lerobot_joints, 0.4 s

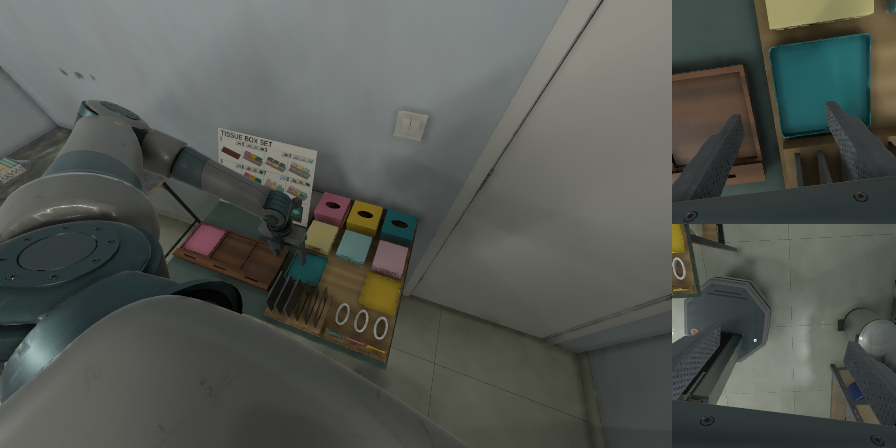R joints 105 69 -70 139 -60 107 -104, 352 -329 551, 0 0 -100, 0 -100 0, 128. L joints 68 65 -117 119 54 -56 78, 389 381 84, 0 0 -100, 20 -98 0, 84. Torso joints 922. Base. Camera 117 38 838, 50 30 -81, 52 -86 0
{"right_j1.pos": 105.2, "right_j2.pos": 69.1, "right_j3.pos": -70.1, "right_j4.pos": 139.1, "right_j5.pos": -59.7, "right_j6.pos": 107.3, "right_j7.pos": -104.4, "right_grip.pos": 100, "left_j1.pos": 68.2, "left_j2.pos": 65.3, "left_j3.pos": -116.8, "left_j4.pos": 118.7, "left_j5.pos": 54.0, "left_j6.pos": -56.2, "left_j7.pos": 78.4, "left_grip.pos": 66, "t1.pos": 922.0, "forward.pos": 0.0, "left.pos": 0.0, "turn_left.pos": 0.0}

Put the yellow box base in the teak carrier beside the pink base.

{"right_j1.pos": 105.2, "right_j2.pos": 69.2, "right_j3.pos": -70.1, "right_j4.pos": 139.1, "right_j5.pos": -59.6, "right_j6.pos": 107.2, "right_j7.pos": -104.4, "right_grip.pos": 100, "left_j1.pos": 67.1, "left_j2.pos": 50.5, "left_j3.pos": -113.5, "left_j4.pos": 119.1, "left_j5.pos": 53.5, "left_j6.pos": -63.8, "left_j7.pos": 91.9, "left_grip.pos": 66, "t1.pos": 921.8, "forward.pos": 0.0, "left.pos": 0.0, "turn_left.pos": 0.0}
